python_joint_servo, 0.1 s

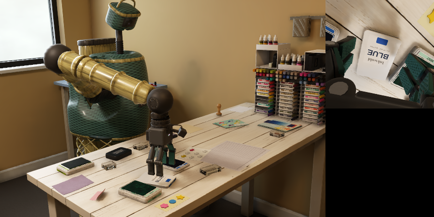R joints 134 52 28 79 -59 -73 -6, 796 -585 56, -1 0 -100, 24 -97 0, 92. Torso joints 413. Base. Camera 1506 -1471 542, -60 76 -24, 79 61 -3
arm.servo_j([2.340, 0.907, 0.490, 1.384, -1.033, -1.282, -0.099])
arm.gripper.move(0.092)
torso.move(0.413)
base.move(0.000, 0.000, 0.000)

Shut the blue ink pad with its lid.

arm.servo_j([2.330, 0.907, 0.489, 1.386, -1.034, -1.271, -0.107])
